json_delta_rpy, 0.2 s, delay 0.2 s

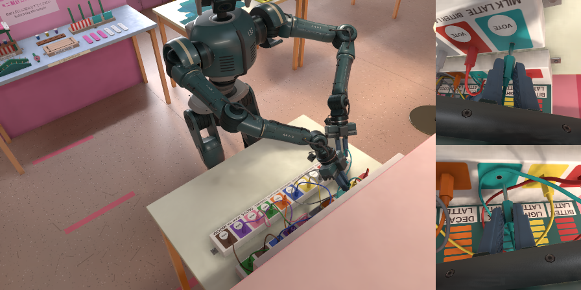R 664 46 98, 57 21 -79, -34 94 0, 13. L 547 172 86, 53 -31 -79, 52 85 2, 13. Base. Camera 1120 -735 1119, -63 37 -68, 58 81 -9

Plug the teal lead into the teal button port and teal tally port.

{"right": {"position": {"x": -5.0, "y": -3.8, "z": -1.4}, "grip": 0.00}, "left": {"grip": 0.00}}
